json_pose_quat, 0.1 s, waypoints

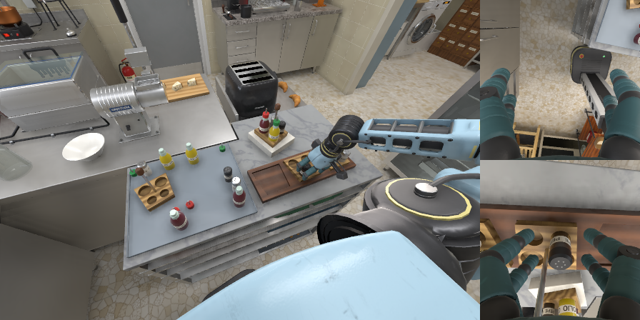R 306 -442 85, 17 -2 -99, 8 100 0, 57, tips 18 -37 132, 19 35 132, -19 36 132, -19 -36 132. L 357 359 356, 0 0 -100, 0 -100 0, 112, tips 19 66 131, 19 -66 131, -19 -66 131, -19 66 131. Base. Head -30 52. Camera 117 -38 613, 53 -31 -79, -50 -87 0
{"right": {"position": [0.306, -0.442, 0.085], "rotation": [0.085, 0.041, 0.996, -0.005], "gripper": 0.057, "thumb": [0.018, -0.037, 0.132], "index": [0.019, 0.035, 0.132], "middle": [-0.019, 0.036, 0.132], "ring": [-0.019, -0.036, 0.132]}, "left": {"position": [0.357, 0.359, 0.356], "rotation": [0.000, 1.000, 0.000, -0.001], "gripper": 0.112, "thumb": [0.019, 0.066, 0.131], "index": [0.019, -0.066, 0.131], "middle": [-0.019, -0.066, 0.131], "ring": [-0.019, 0.066, 0.131]}, "base": [0.000, 0.000, 0.000], "head": [-0.522, 0.909]}

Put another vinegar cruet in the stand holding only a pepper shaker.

{"right": {"position": [0.307, -0.442, 0.180], "rotation": [0.085, 0.038, 0.996, -0.005], "gripper": 0.063, "thumb": [0.018, -0.040, 0.131], "index": [0.019, 0.040, 0.131], "middle": [-0.019, 0.040, 0.132], "ring": [-0.019, -0.040, 0.131]}, "left": {"position": [0.357, 0.360, 0.356], "rotation": [0.001, 1.000, 0.000, 0.000]}, "head": [-0.508, 0.902]}
